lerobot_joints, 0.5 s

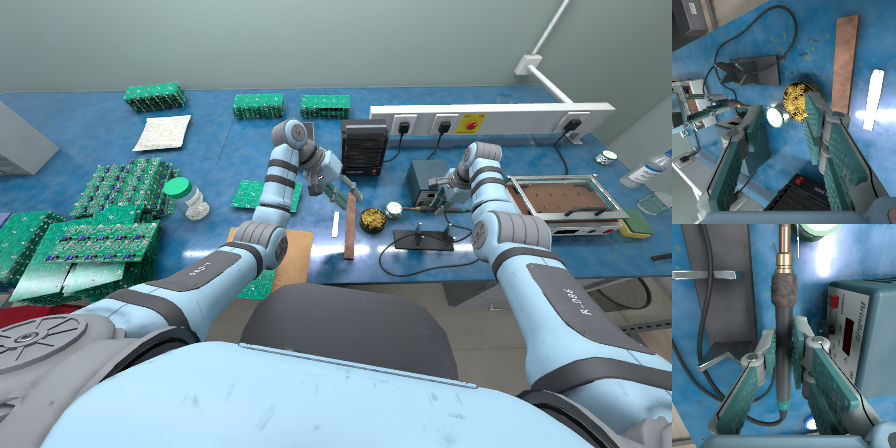R joints 60 5 29 5 -83 79, 571 -253 102, 11 3 -99, 99 11 11, 15. L joints 45 -6 71 36 -109 18, 494 32 194, 0 -61 -79, 0 79 -61, 40. Torso joints 424. Camera 90 10 681, 54 8 -84, 15 -99 0
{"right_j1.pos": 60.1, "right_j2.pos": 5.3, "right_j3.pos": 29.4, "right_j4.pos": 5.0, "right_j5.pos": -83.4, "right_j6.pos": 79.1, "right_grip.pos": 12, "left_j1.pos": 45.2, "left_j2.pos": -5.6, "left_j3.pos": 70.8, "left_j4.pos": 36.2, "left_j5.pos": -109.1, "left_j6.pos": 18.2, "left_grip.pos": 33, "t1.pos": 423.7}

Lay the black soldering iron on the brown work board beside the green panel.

{"right_j1.pos": 60.9, "right_j2.pos": 5.3, "right_j3.pos": 26.0, "right_j4.pos": 4.8, "right_j5.pos": -80.8, "right_j6.pos": 78.8, "right_grip.pos": 0, "left_j1.pos": 44.7, "left_j2.pos": -5.4, "left_j3.pos": 69.9, "left_j4.pos": 36.0, "left_j5.pos": -108.0, "left_j6.pos": 17.2, "left_grip.pos": 33, "t1.pos": 473.4}
